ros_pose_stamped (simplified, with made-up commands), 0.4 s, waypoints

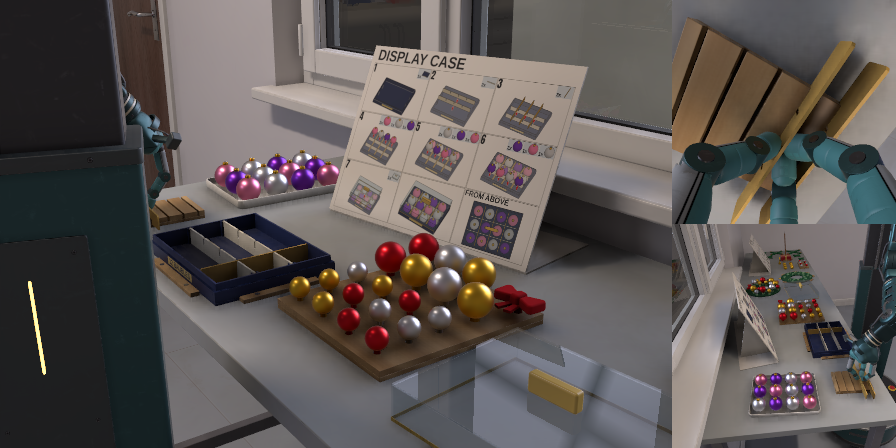R 449 -95 32, 0 0 -100, -27 96 0, 2, tips 0 -11 153, 7 4 151, -7 4 153. Base. Camera -930 -131 449, 92 -21 -33, -23 -97 -3
pose: {position: {x: 0.4491, y: -0.0953, z: 0.0323}, orientation: {x: -0.134, y: 0.991, z: 0.001, w: 0.001}}
gripper: {position: 0.0016}
thumb: {thumb_x: 0.0000, thumb_y: -0.0112, thumb_z: 0.1528}
index: {index_x: 0.0075, index_y: 0.0043, index_z: 0.1513}
middle: {middle_x: -0.0065, middle_y: 0.0038, middle_z: 0.1527}
base: {forward: 0.0000, left: 0.0000, turn_left: 0.000}

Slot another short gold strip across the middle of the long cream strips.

pose: {position: {x: 0.4490, y: -0.0956, z: 0.0452}, orientation: {x: -0.134, y: 0.991, z: 0.001, w: 0.001}}
gripper: {position: 0.0409}
thumb: {thumb_x: 0.0000, thumb_y: 0.0218, thumb_z: 0.1288}
index: {index_x: -0.0275, index_y: -0.0157, index_z: 0.1173}
middle: {middle_x: 0.0283, middle_y: -0.0167, middle_z: 0.1168}
